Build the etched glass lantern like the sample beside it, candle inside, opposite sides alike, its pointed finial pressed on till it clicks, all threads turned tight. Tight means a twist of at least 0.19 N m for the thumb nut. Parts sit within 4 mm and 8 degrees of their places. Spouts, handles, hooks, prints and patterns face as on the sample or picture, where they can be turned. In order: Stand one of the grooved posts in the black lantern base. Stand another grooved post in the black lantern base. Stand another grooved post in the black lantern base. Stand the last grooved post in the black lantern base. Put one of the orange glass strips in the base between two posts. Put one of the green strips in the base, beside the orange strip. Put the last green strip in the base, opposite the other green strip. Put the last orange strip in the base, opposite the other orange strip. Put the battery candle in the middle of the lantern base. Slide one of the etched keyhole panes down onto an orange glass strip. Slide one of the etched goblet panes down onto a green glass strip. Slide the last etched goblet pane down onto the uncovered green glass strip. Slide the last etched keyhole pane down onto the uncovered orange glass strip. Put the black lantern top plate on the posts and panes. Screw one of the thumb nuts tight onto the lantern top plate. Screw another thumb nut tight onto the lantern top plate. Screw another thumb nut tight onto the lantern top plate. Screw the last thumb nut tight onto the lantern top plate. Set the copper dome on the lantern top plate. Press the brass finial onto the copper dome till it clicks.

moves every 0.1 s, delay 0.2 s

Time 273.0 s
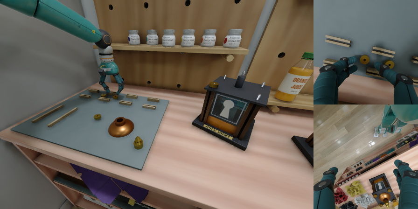C532 R586484197500600500429500571126t500425646i512574647m488574647e588439124 L442564387500600499401500510038t500528645i512473646m488473646e410474328 E545532

L500504500
L500509500501500500500
L500514499
L500515500e506506502
L500514500
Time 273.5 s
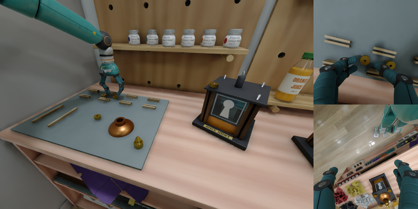C532 R586484197500600500429500571126t500425646i512574647m488574647e588439124 L442567387500600500401500510038t500528645i512473646m488473647e410476328 E545532

L501511500
L500508499
hold
hold
